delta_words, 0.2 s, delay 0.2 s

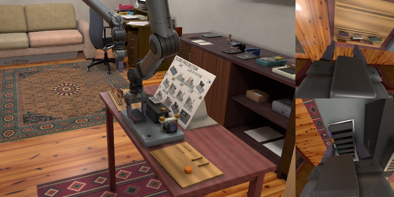R -52 657 1354, 0 100 1, 92 0 39, 66. L -168 547 1760, 0 100 0, 29 0 -96, 59. Base. Camera 718, 0 39 92, 100 -1 0

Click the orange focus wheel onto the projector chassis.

R right 11 up 64 near 18 close 12 L right 0 B500500500
